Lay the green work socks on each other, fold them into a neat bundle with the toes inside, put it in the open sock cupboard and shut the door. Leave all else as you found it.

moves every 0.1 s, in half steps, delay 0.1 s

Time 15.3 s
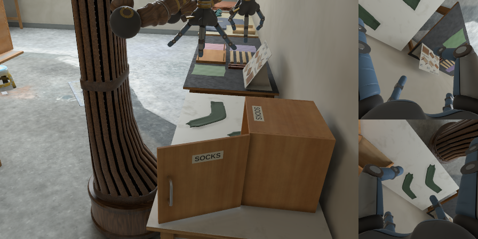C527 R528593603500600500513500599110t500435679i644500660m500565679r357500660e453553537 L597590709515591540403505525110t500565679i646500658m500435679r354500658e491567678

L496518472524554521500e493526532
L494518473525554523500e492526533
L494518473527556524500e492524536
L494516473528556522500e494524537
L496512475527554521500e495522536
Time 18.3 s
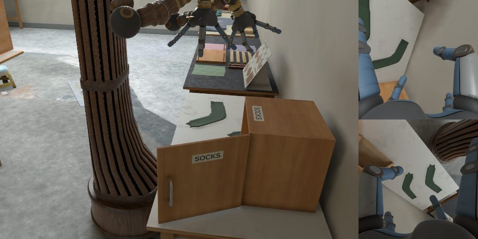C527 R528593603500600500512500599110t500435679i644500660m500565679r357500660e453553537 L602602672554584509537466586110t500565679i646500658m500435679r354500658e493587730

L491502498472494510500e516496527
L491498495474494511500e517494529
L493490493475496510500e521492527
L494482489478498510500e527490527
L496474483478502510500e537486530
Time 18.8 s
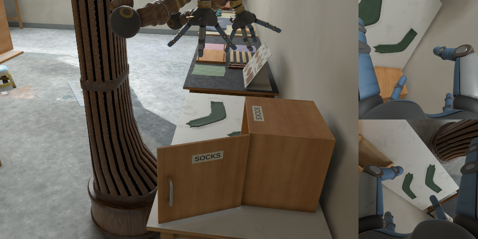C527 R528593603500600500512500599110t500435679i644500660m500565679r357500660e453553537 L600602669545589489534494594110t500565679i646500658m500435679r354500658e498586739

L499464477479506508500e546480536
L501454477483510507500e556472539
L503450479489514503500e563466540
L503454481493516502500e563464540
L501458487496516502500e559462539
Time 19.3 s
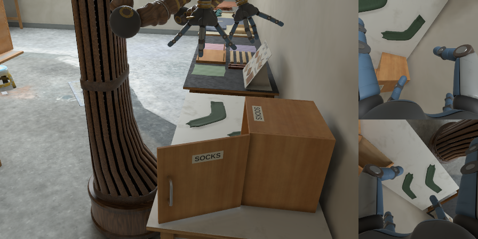C527 R528593603500600500513500599110t500435679i644500660m500565679r357500660e453553536 L600592662538589474541509591110t500565679i646500658m500435679r354500658e512579749

L497462492499516501500e556460536
L496468496500516503500e553460537
L494474500500514503500e550458537
L493478505503512503500e546458536
L492482509504512504500e545456534
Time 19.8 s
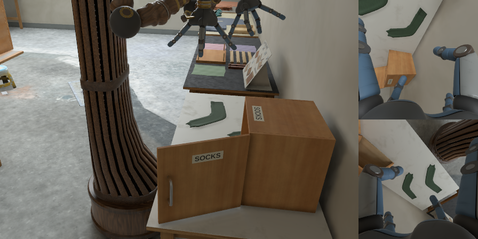C527 R528593603500600500512500599110t500435679i644500660m500565679r357500660e453553536 L599584660533589469551510585110t500565679i646500658m500435679r354500658e522571757

L491486513506512505500e540456536
L490490518506512505500e538456536
L487494521506510505500e533458535
L486498525507508507500e530458535
L486500528509508508500e529456534
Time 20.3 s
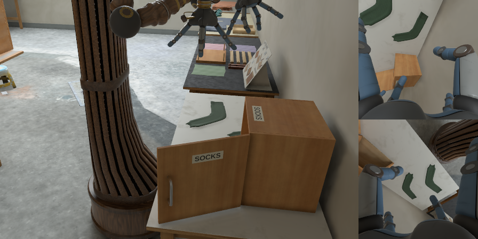C527 R528593603500600500513500599110t500435679i644500660m500565679r357500660e453553536 L596582663526592472560507580110t500565679i646500658m500435679r354500658e534558769

L488500529509506508500e527458532
L486502531509506508500e523460531
L486504533509506508500e520460531
L487506536509504508500e519460530
L485506538509504508500e517462529
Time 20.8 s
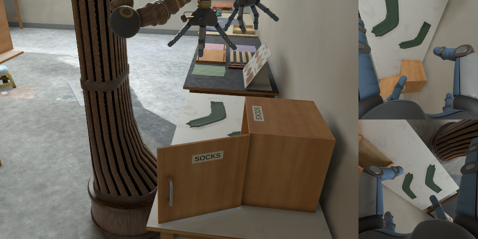C527 R528593603500600500512500599110t500435679i644500660m500565679r357500660e453552536 L593583671519596479564504577110t500565679i646500658m500435679r354500658e539547778

L485506538509504508500e516462527
L485506538509502508500e514464526
L488506538509500508500e511466523
L488506538509502508500e510468522
L488506538509502508500e510468522
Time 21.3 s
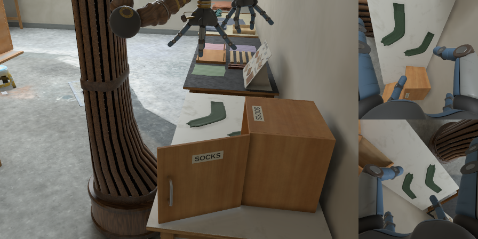C527 R528593603500600500512500599110t500435679i644500660m500565679r357500660e453552536 L590585681512598487565502576110t500565679i646500658m500435679r354500658e542538786

L488506535507500507500e508470521
L486506533507500507500e507472517
L488504532506500508500e505474518
L489504530505498507500e505476515
L490504529506498505500e505478512
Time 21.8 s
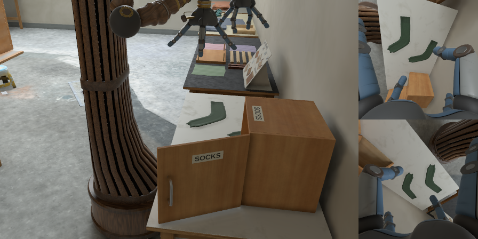C527 R528593603500600500513500599110t500435679i644500660m500565679r357500660e453552536 L587587691506600493566501576110t500565679i646500658m500435679r354500658e543531792

L490502526506500505500e505480510
L492502525506500505500e505482510
L491502522504500504500e503484508
L493502520503500503500e502488507
L493502517503500503500e503488505
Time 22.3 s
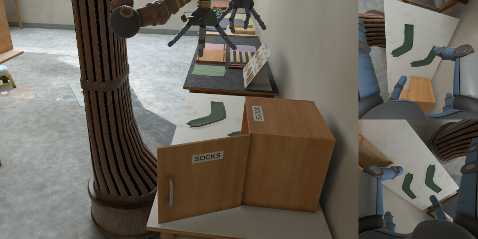C527 R528593603500600500513500599110t500435679i644500660m500565679r357500660e453552536 L585588697502600498565500576110t500565679i646500658m500435679r354500658e544527794

L492500515503498503500e504490501
L494498510e503492500
L496500507501500501500
L496500504
hold
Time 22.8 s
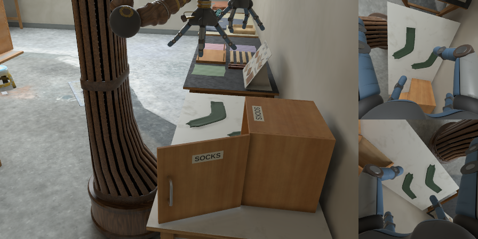C527 R528593603500600500512500599110t500435679i644500660m500565679r357500660e453552536 L584589700500600500564500577110t500565679i646500658m500435679r354500658e543525796

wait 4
L494498500
hold
hold
L499498501
hold
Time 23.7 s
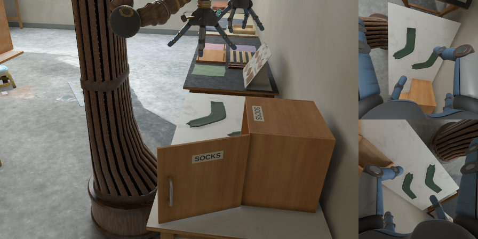C527 R528593603500600500512500599110t500435679i644500660m500565679r357500660e453552536 L584589700500600500564500576110t500565679i646500658m500435679r354500658e544525796

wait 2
R497500503
R496502504503502500500
R495504506
R493504507504502501500
R494506510504504501500
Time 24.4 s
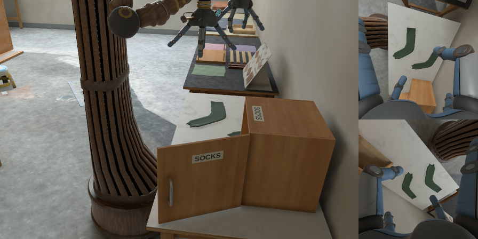C527 R527594604500600502513498599110t500435679i644500660m500565679r357500660e451553537 L584588700500600500564500576110t500565679i646500658m500435679r354500658e544525796

R495508512506504500500
R495510514507504501500
R494510516508506500500
R493512517510506501500
R491512519510506501500
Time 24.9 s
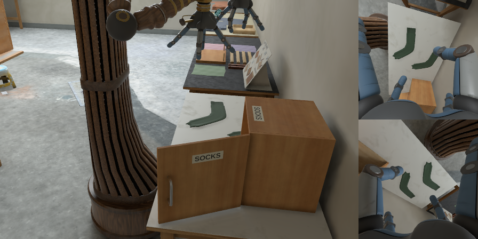C527 R527597607499600508518493598110t500435679i644500660m500565679r357500660e449556539 L584589700500600500564500576110t500565679i646500658m500435679r354500658e544525796

R491514522510508501500e488514511
R494514524513510501500e487516512
R496514526514510502500
R496514529516510500500
R495512530516510500500
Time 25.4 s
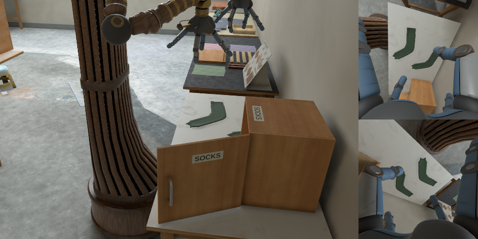C527 R525601614499598520526481595110t500435679i644500660m500565679r357500660e442562544 L584588700500600500564500576110t500565679i646500658m500435679r354500658e544525796

R495512533517510499500
R498512536517512499500
R501510538518514500500
R502508540518514500500
R507506541520514499500
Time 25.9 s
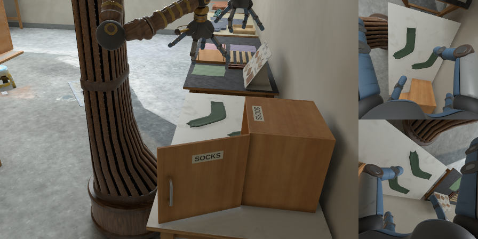C527 R525604623502594534536467588110t500435679i644500660m500565679r357500660e436568550 L584588700500600500564500576110t500565679i646500658m500435679r354500658e544525796

R508504542521514497500
R510502543523516499500
R513500546523518499500
R518496546524518497500
R521492546524518497500
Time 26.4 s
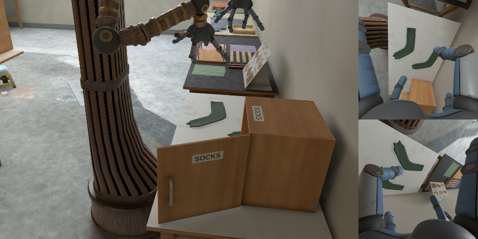C527 R530605636511584553548449571110t500435679i644500660m500565679r357500660e429577563 L584588700500600500564500576110t500565679i646500658m500435679r354500658e544525796

R527488545527518497500
R530484545527518497500
R534480543525520496500e492526554
R538476542527520494500e492528560
R542470537527522494500e495526560
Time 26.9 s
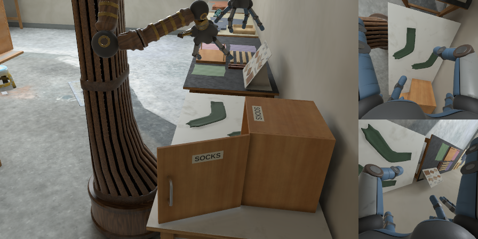C527 R538601648522570568557434550110t500435679i644500660m500565679r357500660e426582573 L584588700500600500564500576110t500565679i646500658m500435679r354500658e544525796

R543468533527522494500e499524558
R544468529524520494500e503522556
R544468523522520496500e506520556
R544468517521520495500e506518553
R540472512517518493500e506516551
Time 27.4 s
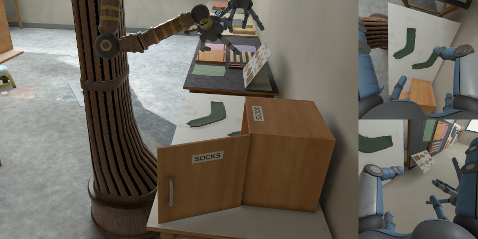C527 R551592656539552576560423521110t500435679i644500660m500565679r357500660e425588589 L584588700500600500564500576110t500565679i646500658m500435679r354500658e544525796

R536476508514516494500e508514548
R533480502510516495500e507512544
R528486498505516497500e507510541
R522492496503514497500e506508538
R519498493500512497500e506508535
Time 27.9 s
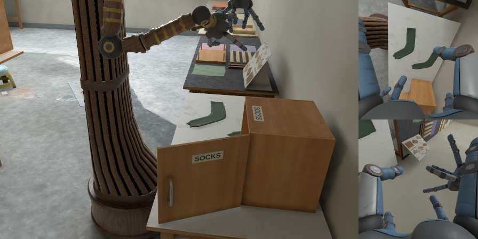C527 R562586658553541574559419503110t500435679i644500660m500565679r357500660e426591600 L584588700500600500564500576110t500565679i646500658m500435679r354500658e544525796

R514504491496510499500e505506531
R512508489494510500500e504506528
R509508487492510500500e504506528
R508510485490510499500e504504528
R509508484490510499500e506504527
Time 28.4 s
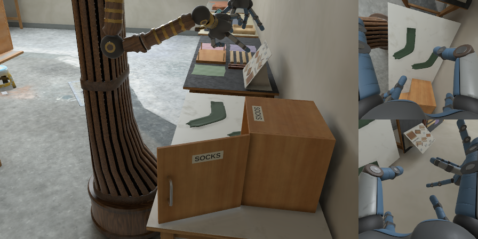C527 R568588655560543567558419500110t500435679i644500660m500565679r357500660e426593608 L584589700500600500564500576110t500565679i646500658m500435679r354500658e544525796

R510506482490510499500e509504526
R510506482489510501500e510504525
R512504481489510501500e511504523
R511504478490510499500e511504523
R513502477490512499500e511502523
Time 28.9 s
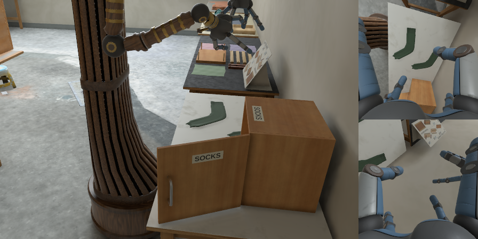C527 R571590650566549557558419502110t500435679i644500660m500565679r357500660e427594614 L584588700500600500564500576110t500565679i646500658m500435679r354500658e544525796

R513500477490512499500e514502523
R513498474489512501500e517502520
R512496471489512501500e518502519
R514494469489512498500e517502517
R514494469489512498500e517502517
